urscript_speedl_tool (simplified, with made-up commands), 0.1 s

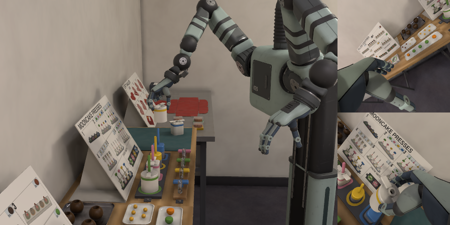R -41 407 1561, 3 97 -24, -99 0 -11, 45, tips 12 10 105, 21 68 105, 5 67 105, -8 36 47. L 270 352 955, 0 100 0, 97 0 25, 81, tips 13 10 103, 18 -89 104, 3 -89 105, -11 -90 102. Base. Camera 625, 0 26 96, 100 2 0

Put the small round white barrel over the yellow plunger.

right: speedl(in_tool([0.126, 0.067, 0.073, 0.13, 0.00, -0.60]), a=5)
right: rq_move(160)
right: set_thumb([0.000, 0.000, 0.000])
right: set_index([0.000, 0.000, 0.000])
right: set_middle([0.000, 0.000, 0.000])
right: set_ring([0.000, 0.000, 0.000])
left: speedl(in_tool([0.000, 0.000, 0.000, 0.00, 0.00, 0.00]), a=5)
left: rq_move(0)
left: set_thumb([0.000, 0.000, 0.000])
left: set_index([0.000, 0.000, 0.000])
left: set_middle([0.000, 0.000, 0.000])
left: set_ring([0.000, 0.000, 0.000])
set_base([0.000, 0.000, 0.00])
